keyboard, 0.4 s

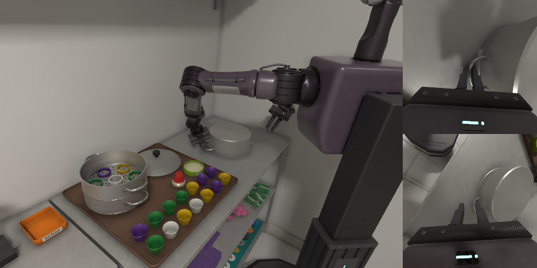R 419 537 1185, -40 91 -7, -90 -40 -14, 26. L 56 656 1134, 32 89 33, 88 -41 24, 10. Base. Camera 676, 3 45 89, 100 -6 0

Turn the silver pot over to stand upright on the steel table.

L> d7 s1 e5 x10
